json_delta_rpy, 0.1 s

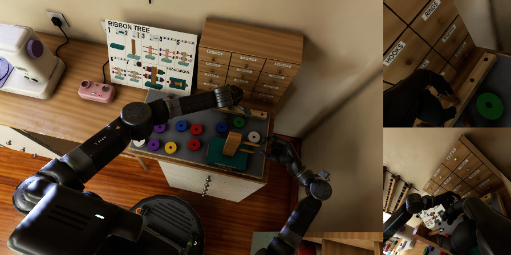R 488 -248 214, -23 97 -1, 97 22 -7, 28, tips 15 25 125, 24 69 126, 7 69 126, -10 40 66, -21 39 59. L 659 -69 96, 0 1 -100, -99 16 0, 23, tips 15 -28 124, 24 -66 125, 6 -66 125, -10 -40 66, -21 -39 59. Base. Camera 121 -146 1059, 34 18 -92, 46 -89 0

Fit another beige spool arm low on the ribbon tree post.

{"left": {"position": {"x": 0.3, "y": 0.5, "z": -0.6}}}
